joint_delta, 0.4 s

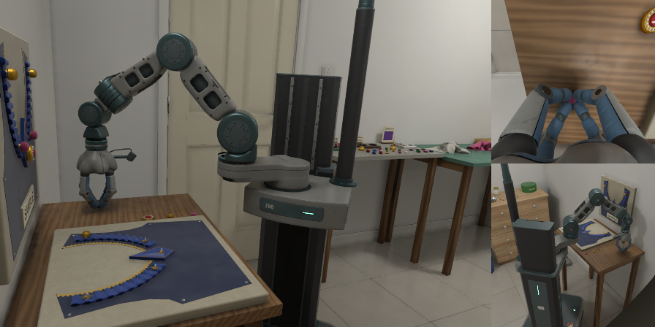R joints 49 23 33 101 0 45 -70, 297 -507 27, 0 0 -100, 100 -2 0, 11, tips 0 -16 157, 14 0 157, 0 14 157, -17 0 157. Torso joints 555. Base. Camera 1093 221 400, -92 -32 -22, -34 94 6

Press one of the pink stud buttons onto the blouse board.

R436532385548501568531489t500505498i493500497m500493497r506500497 B500500500
